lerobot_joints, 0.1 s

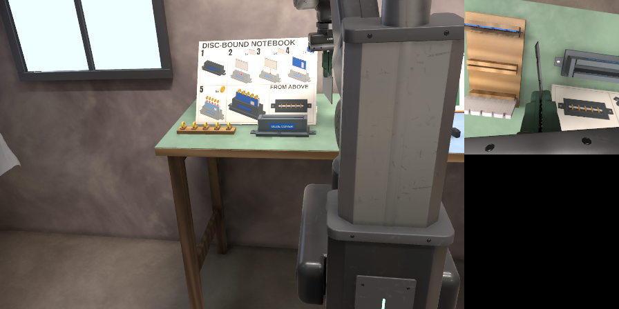R joints -15 41 71 0 68 3, 620 82 194, 0 0 -100, -21 98 0, 1. Torso joints 464. Base. Camera -708 87 551, 88 21 -42, 20 -98 -7
{"j1.pos": -15.0, "j2.pos": 41.3, "j3.pos": 70.8, "j4.pos": -0.2, "j5.pos": 67.9, "j6.pos": 2.8, "grip.pos": 1, "t1.pos": 464.2, "forward.pos": 0.0, "left.pos": 0.0, "turn_left.pos": 0.0}

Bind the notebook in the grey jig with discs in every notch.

{"j1.pos": -17.6, "j2.pos": 41.9, "j3.pos": 70.8, "j4.pos": 0.3, "j5.pos": 67.4, "j6.pos": -18.1, "grip.pos": 0, "t1.pos": 464.2, "forward.pos": 0.0, "left.pos": -0.1, "turn_left.pos": 0.0}
